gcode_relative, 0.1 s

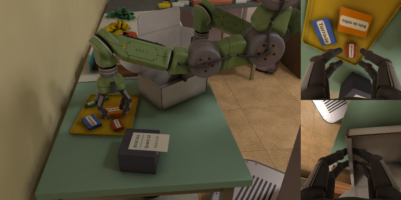R 378 46 83, 10 -4 -99, 38 92 0, 5, tips 18 -11 146, 18 10 146, -18 11 146, -18 -10 146. L 481 461 71, 0 0 -100, -53 -85 0, 42, tips 18 29 147, 18 -29 146, -18 -29 146, -18 29 146. Base. Camera -114 999 615, 52 -66 -54, -80 -60 -5

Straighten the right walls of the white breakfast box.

T1 G91 G1 X0.0 Y0.0 Z0.0 A0.0 B0.0 C0.0 S0.0
T1 M100 (thumb) 0.0 -4.0 1.0
T1 M100 (index) 0.0 5.0 2.0
T1 M100 (middle) 0.0 6.0 3.0
T1 M100 (ring) 0.0 -5.0 2.0
T2 G91 G1 X0.0 Y-0.2 Z-8.9 A0.0 B0.0 C0.0 S42.4
